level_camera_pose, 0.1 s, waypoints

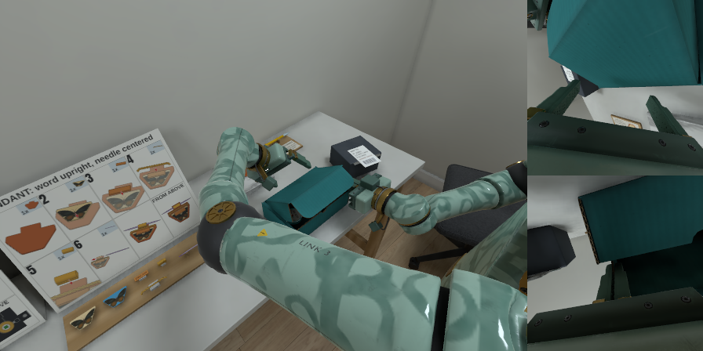R 164 536 523, -61 16 78, -79 -1 -62, 2. L 23 511 530, 59 75 30, -79 61 6, 110. Base. Camera 1430, -7 69 72, 100 10 0
R541634381439516578421499438002 L506628382559575530421561506110 B500500500

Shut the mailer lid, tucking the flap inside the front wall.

R541634380439516578421499438000 L507634380559575530420560505110
